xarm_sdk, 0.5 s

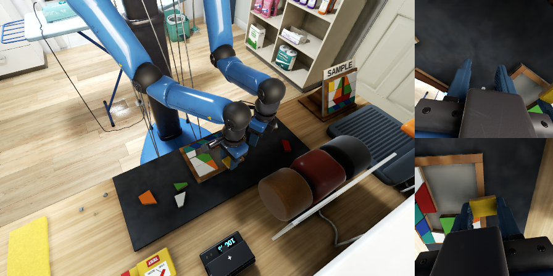R 559 28 846, 0 0 -100, 99 14 0, 39. L 527 167 848, 0 -1 -100, 44 -90 0, 39. Base. Camera 836 -210 1449, -53 29 -80, 48 88 0
right.set_servo_cartesian([558.9, 28.0, 845.8, 179.9, 0.3, 97.8])
right.set_gripper_position(352)
left.set_servo_cartesian([526.7, 167.3, 847.7, 179.8, 0.3, 25.8])
left.set_gripper_position(356)
base.move(0.0, 0.0, 0.0)

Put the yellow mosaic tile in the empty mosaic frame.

right.set_servo_cartesian([527.1, 71.0, 837.2, 180.3, 0.1, 90.3])
right.set_gripper_position(299)
left.set_servo_cartesian([582.0, 269.4, 835.4, 180.2, 0.1, -22.6])
base.move(0.1, -0.2, 0.0)
